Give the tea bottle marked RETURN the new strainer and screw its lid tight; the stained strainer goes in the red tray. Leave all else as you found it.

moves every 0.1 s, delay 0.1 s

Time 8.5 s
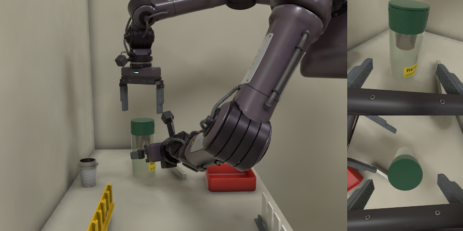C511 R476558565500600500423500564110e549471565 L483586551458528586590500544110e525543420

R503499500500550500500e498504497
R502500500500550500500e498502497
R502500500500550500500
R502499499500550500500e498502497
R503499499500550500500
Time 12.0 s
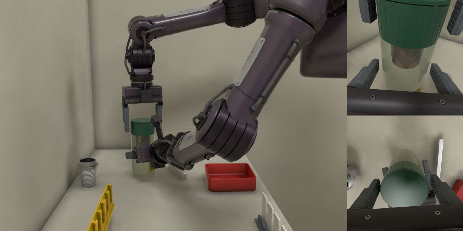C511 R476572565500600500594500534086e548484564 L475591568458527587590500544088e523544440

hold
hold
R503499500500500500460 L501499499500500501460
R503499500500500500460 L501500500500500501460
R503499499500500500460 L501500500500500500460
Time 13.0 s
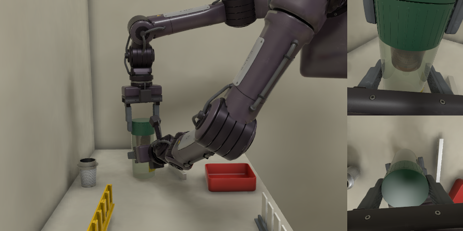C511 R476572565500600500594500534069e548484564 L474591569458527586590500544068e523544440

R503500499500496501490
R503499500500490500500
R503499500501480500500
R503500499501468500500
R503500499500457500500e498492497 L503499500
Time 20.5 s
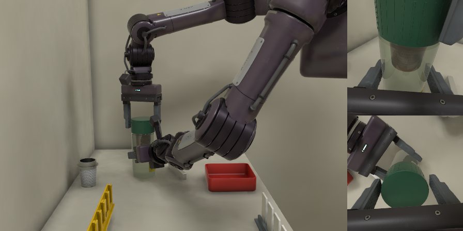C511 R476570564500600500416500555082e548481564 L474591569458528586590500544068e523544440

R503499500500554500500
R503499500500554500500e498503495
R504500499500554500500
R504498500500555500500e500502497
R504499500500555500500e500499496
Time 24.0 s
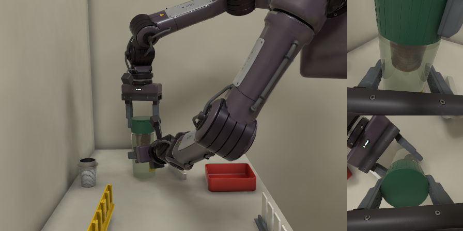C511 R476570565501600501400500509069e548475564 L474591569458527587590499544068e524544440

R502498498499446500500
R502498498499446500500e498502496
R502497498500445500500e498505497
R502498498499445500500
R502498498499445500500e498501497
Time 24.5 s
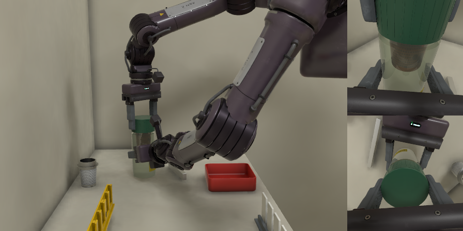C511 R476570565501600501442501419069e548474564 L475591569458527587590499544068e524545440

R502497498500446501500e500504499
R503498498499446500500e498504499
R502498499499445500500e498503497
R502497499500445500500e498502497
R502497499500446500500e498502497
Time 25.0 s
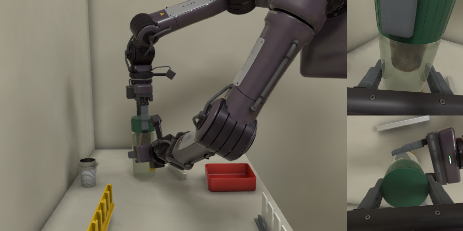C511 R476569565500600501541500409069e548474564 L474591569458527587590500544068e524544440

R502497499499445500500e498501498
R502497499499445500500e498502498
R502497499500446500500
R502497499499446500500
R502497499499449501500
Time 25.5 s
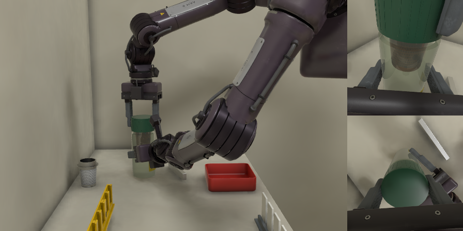C511 R476569564500600501599500489069e548471563 L474591569458527586590500544068e523545440

R502496499500457501500
R502497499500471500500
R502498500499487500500
hold
hold
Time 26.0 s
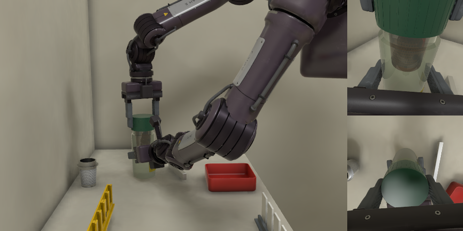C511 R476568564500600500590500544069e549467563 L474591569458527586590499544068e523545440

hold
R502491499 L501499500500500501532
R502481500
R504472503501501501500
R508469509501503503500 L501497499499500500500
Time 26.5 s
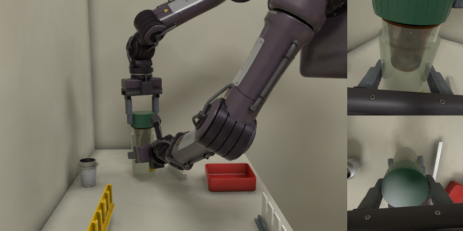C511 R476563565500600500590500543069e550462564 L474591569458527586590500544078e523545440

R515476523502506506500 L502492496497501498500
R523487536504509509500 L504486493493502497500
R526492541504510512500 L506479489489503495500
R526493541504510512500 L508472485486504494500
R527493540505510512500 L508469483483504493500
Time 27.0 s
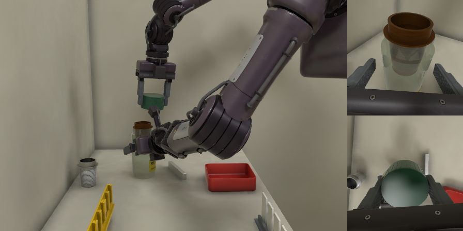C511 R486554581484598507594513531069e568451585 L476584565463541584591500541100e517540432

R526493539505510512500 L506468484482504493500
R524494538504509511500e538504529 L505469488483504493500
R522495535504508510500e537512528 L503471493483504493500
R518496527503507507500e531514522 L501474497482504493500
R512497518502505505500e520513514 L500475500481504494500
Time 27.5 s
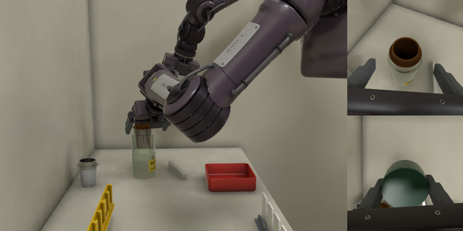C511 R499551602466592519594531516069e590454600 L479567559475569568594500534100e507531438

R506498508e510508507 L499476501482503494500
R502498501 L499476501484503494500
R501498498501500500500 L500481501487503495500
L501487500491502496500
L502493498495501498500
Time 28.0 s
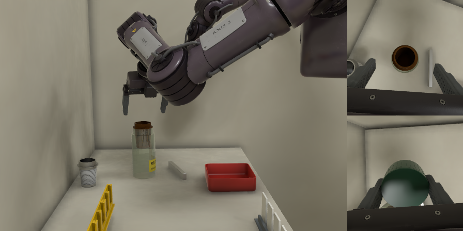C511 R501550605464591522593534514069e593455602 L478556560486588546596500528100e501518460

L501497498
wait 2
L501499499
hold
R500499499
R499499499 L501498497
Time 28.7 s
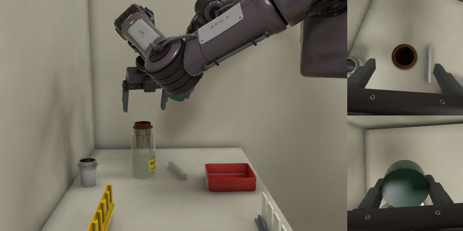C511 R501550605464591522593534514069e593455602 L478555560487589544596500528100e501517461

hold
R500499498
hold
hold
L500508503500500500462e498496501
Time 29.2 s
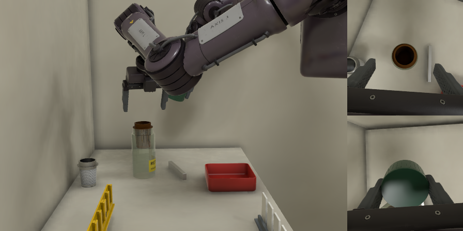C511 R501550605464591522593534514069e593455602 L478555559487589544596500528100e501517461

L498516507e497494501
L497520508e500498503
L497522508
L498519507
L499514506
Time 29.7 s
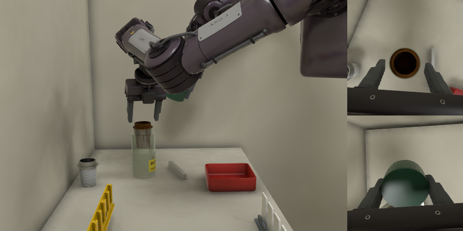C511 R500551605464591522593534514069e593455602 L476566564487589543596500528062e501517462

L500507502
hold
hold
L500498499500500500483
hold
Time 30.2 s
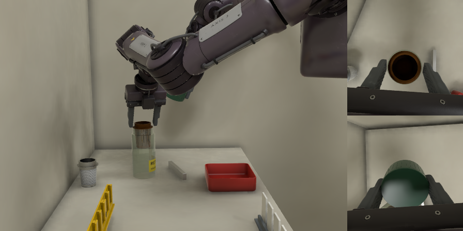C511 R501550605464591522593534514069e593455602 L476568565487589544596500528062e501517463

L501499499
hold
hold
hold
hold
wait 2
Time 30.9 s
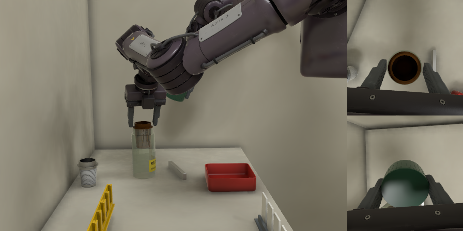C511 R501550605464591522593534514069e593455602 L476568566487589543596500528051e501517463

L501499498500500500495
hold
hold
L500497498
L500488498
L501477499
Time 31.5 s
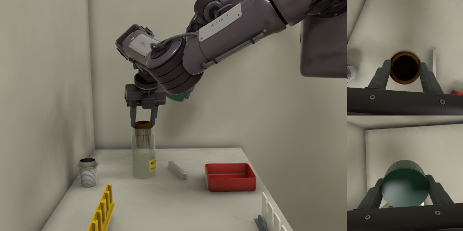C511 R500550605464591522593534514069e593455602 L476566565487589543596500528048e501517463

L501463499
L504453498
L517458493e488475500
L533471488500501500500e486477490
L543488483e488484485
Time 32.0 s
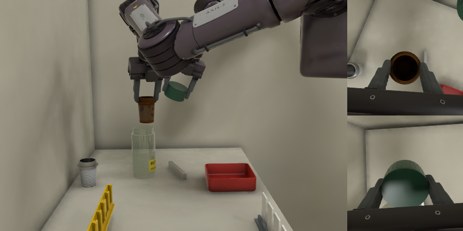C511 R501551605464591522593534514069e593455602 L483546563487589544596501527048e496506463

L550503481500502499500e491490484
L550515481e492493483
L548523482500502500500e494492487
L546528483500502500500e495491491
L545530483500502499500e498497495
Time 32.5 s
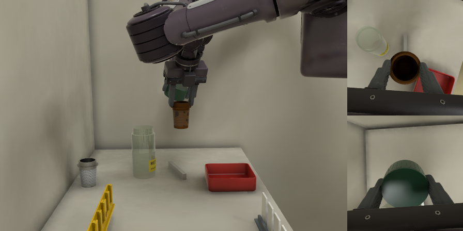C511 R501550605464591522593534514069e593455602 L509555554488589544597501524048e492501455

L544530483500502499500e502509497
L544530483500503499500
L543529484
L539527485500502500500
L530521488
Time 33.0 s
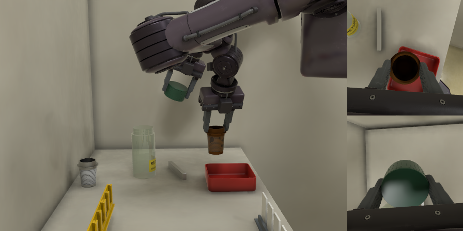C511 R501550605464591522593534514069e593455602 L532571546491589545598500521048e495509455

L521514492500501500500
L511507495
hold
L500499498
hold
hold
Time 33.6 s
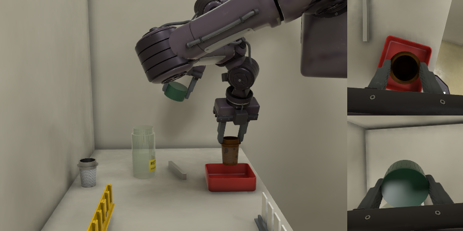C511 R501550605464591522593534514069e593455602 L538575544491589545598500520048e496512455

hold
L500499499
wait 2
L500508499
L500516498
L500522498
L500524498
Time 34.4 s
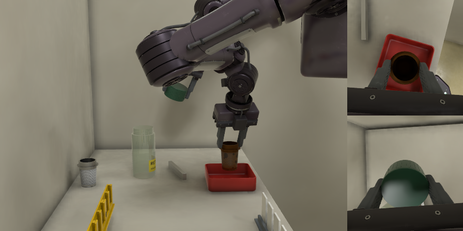C511 R501550605464591522593534514069e593455602 L538580544491589544598500520048e496513454

L501521498
L501515499500500500524
L500508499
hold
hold
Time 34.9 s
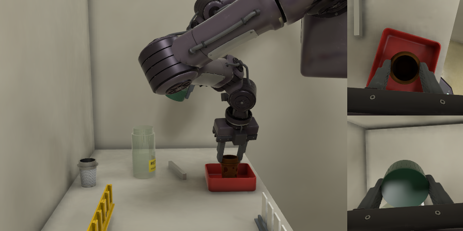C511 R501550605464591522593534514069e593455602 L538589544491589544598500520048e498517452

hold
hold
hold
hold
hold
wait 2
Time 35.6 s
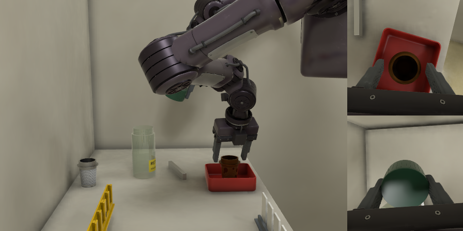C511 R501550605464591522593534514069e593455602 L538589544491589544598500520072e498517452

hold
L501490494
L501479489
L496467486501498500500
L488458486501494500500
L475458491500490501500
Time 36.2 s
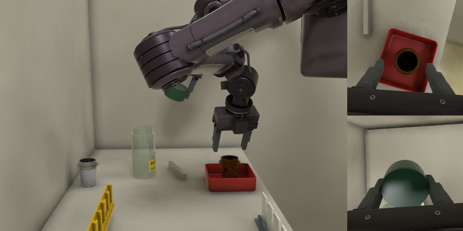C511 R501550605464591522593534514069e593455602 L535576539489589545597500524072e495512449

L463461498500487501500e486464504
L455466502501484501500e483449503
L451471503501483501500e487447501
L449478502501482501500e492454499
L448483501501481501500e496471497
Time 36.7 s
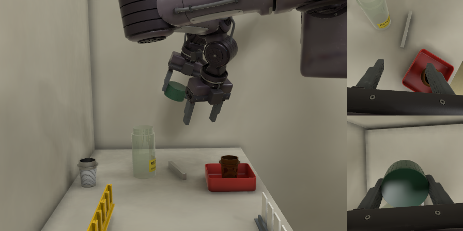C511 R500551605464591522593534514069e593456602 L511559540475588541586501551072e488488450

L446489501501481501500e498487496
L446496501501481501500
L446500501501481502500
L447502501501481502508
L448508501501481501500
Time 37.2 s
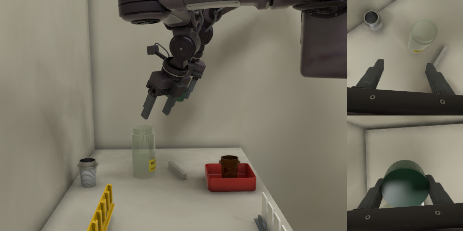C511 R500550605464591522593534514069e593455602 L483556541461587531564501577072e488485449

L448514501501482501500
L450521500501483502500
L454528500501483502500
L459532500501485502500
L464532500501487501500
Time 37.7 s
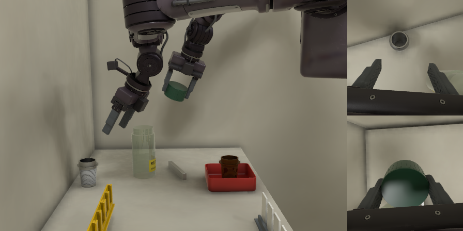C511 R500550605464591522593534514069e593455602 L453570542450585516532501595080e490491458

L474526500501490501500
L484517500501494501500
L492508499501497501500
hold
L501500498
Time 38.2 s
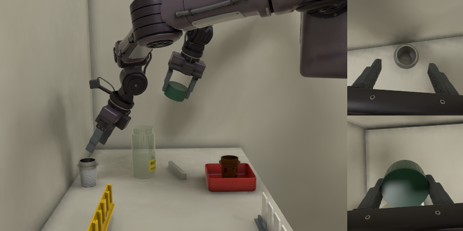C511 R501550605464591522593534514069e593455602 L444578542448585511522500598080e493495463

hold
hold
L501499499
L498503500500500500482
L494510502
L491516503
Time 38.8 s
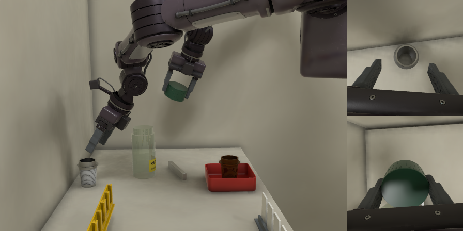C511 R501550605464591522593534514069e593455602 L443580543448585511522500598080e493496464

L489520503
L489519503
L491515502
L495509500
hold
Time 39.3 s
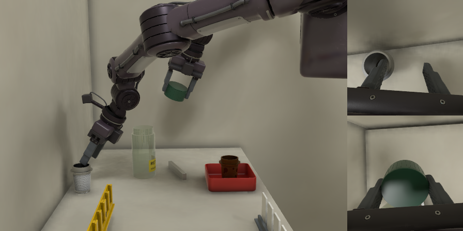C511 R500550605464591522593534514069e593455602 L437590545448585511522500598062e497501471

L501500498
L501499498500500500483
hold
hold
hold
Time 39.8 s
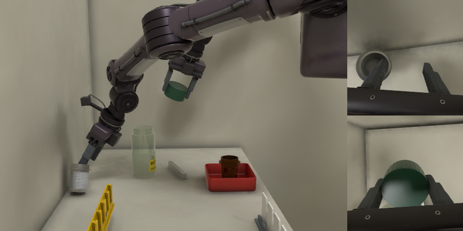C511 R501550605464591522593534514069e593455602 L437590545448585511522500598062e498501471

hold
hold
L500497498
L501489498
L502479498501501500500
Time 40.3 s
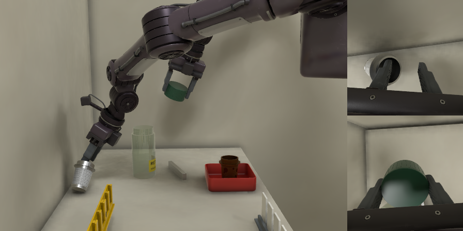C511 R501550605464591522593534514069e593455602 L437589545448585511522500598045e497500470

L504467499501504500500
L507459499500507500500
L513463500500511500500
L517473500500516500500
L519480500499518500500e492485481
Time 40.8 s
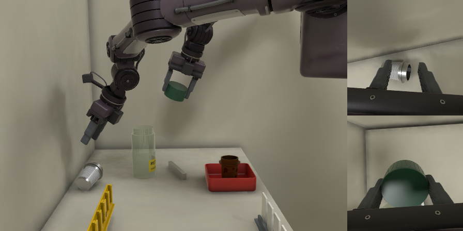C511 R501550605464591522593534514069e593455602 L441572545450584519535500594045e490491459

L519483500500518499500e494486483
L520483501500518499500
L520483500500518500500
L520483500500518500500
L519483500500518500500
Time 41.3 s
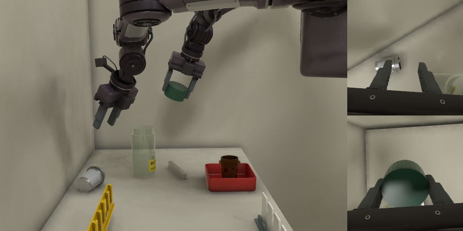C511 R500550605464591522593534514069e593455602 L452562546460585535565500576045e487484448

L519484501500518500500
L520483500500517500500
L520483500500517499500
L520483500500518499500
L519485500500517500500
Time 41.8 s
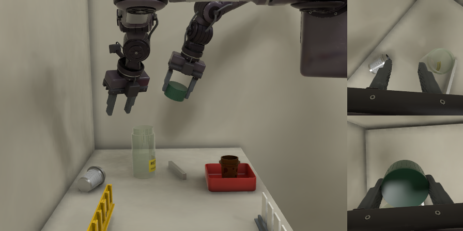C511 R500550605464591522593534514069e593455602 L462553547474585546587500550045e487479441

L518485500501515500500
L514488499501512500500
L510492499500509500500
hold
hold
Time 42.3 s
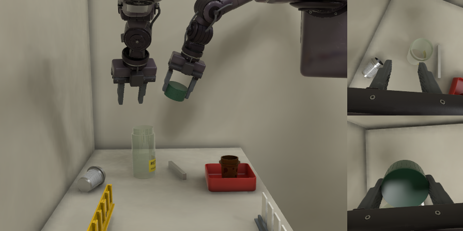C511 R500550605464591522593534514069e593455602 L470547547485585551596500528045e487477438

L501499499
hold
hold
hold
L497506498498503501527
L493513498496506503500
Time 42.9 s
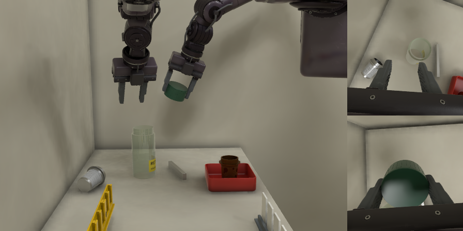C511 R501550605464591522593534514069e593455602 L469548547485585550596501526045e487477438

L490521498493508504500
L487528497491511505500
L484531497491513507500
L483532496490513507500
L484532496490513507500
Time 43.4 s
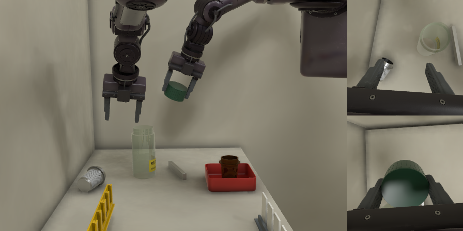C511 R500550605464591522593534514069e593455602 L461564546486591539599514504072e487479449

L484532496490513507500
L483532496490513507500
L483531496490513507500
L484530496490512507500
L485527496491511507500
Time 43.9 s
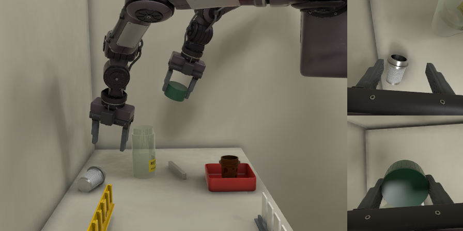C511 R500550605464591522593534514069e593455602 L451582545482595524594524476072e492484464

L489521497493509505500
L492513498496506503500
L497506497498503502500
hold
L501499498
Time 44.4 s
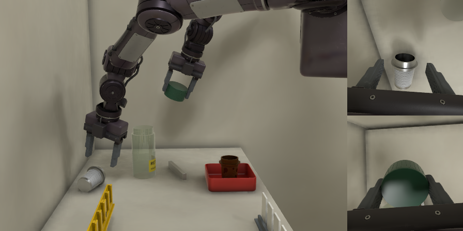C511 R501550605464591522593534514069e593455602 L447589544479596519589527464072e495488471

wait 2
L501499498
hold
L501499497
L502499497
hold
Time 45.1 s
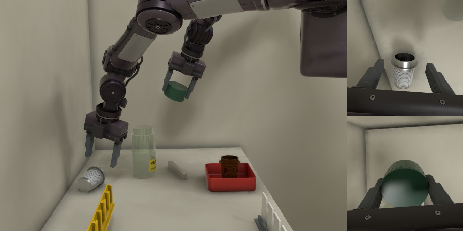C511 R501550605464591522593534514069e593455602 L447589544479596519589527465072e495488471

hold
hold
L499507500500499500496
L497516502
L497520503500499500500
L496518503
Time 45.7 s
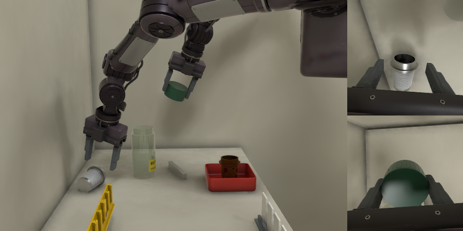C511 R501550605464591522593534514069e593455602 L446593545479596519590527465072e497491474

L497516501
L498512500
L500506499
hold
hold
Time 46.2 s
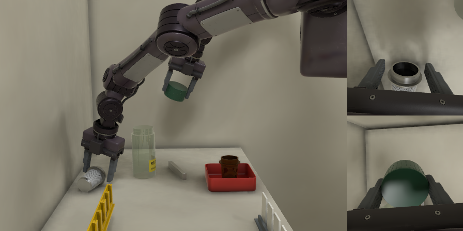C511 R501550605464591522593534514069e593455602 L444601547478596519590527466068e504500482

L502499496500500500477
hold
hold
hold
hold
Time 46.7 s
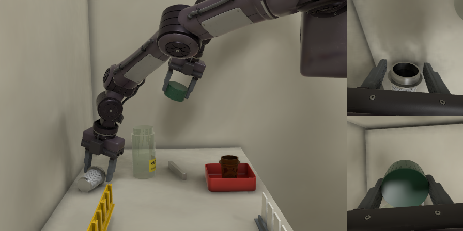C511 R500550605464591522593534514069e593455602 L444601547478596518590527466055e505501482

hold
L502497496501499500500
L502489494503499500495
L501478492506498499500
L500464490510497498500
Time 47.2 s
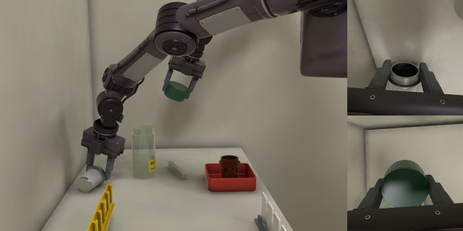C511 R501551606464591522593534514069e593455602 L444598546478595521590528468048e498495474

L501454489514496498500e472477444
L503451490516495498500
L506454493517495497500
L510463498518495497500
L513472501518495497500
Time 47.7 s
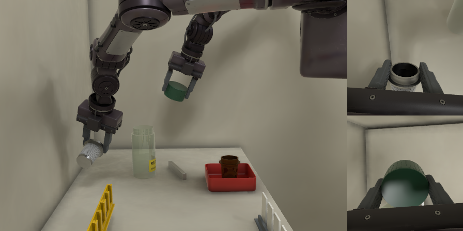C511 R500550605464591522593534514069e593455602 L445574542478587545594531485048e487485443

L516480503518495497500
L517484504518495498500
L518486504518495498500
L518485504518495498500
L518485504518495498500
